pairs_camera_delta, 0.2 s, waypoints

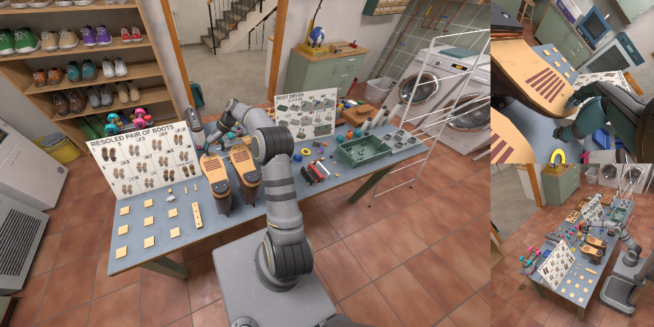R -138 -56 750, -3 65 76, -93 26 -26, 56, tips 13 5 104, 18 74 106, 3 74 105. Base. Head -22 50. Camera 741, 0 -64 -77

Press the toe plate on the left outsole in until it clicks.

position x=-8 y=-17 z=-27 rotation rx=+0.6 ry=+1.3 rz=-1.2 grip=+1 thumb thumb_x=+0 thumb_y=-1 thumb_z=+0 index index_x=+0 index_y=+1 index_z=+0 middle middle_x=+1 middle_y=-1 middle_z=+1 | base forward=+0 left=+0 turn_left=+0.0 | head pan=+0.0 tilt=-0.1
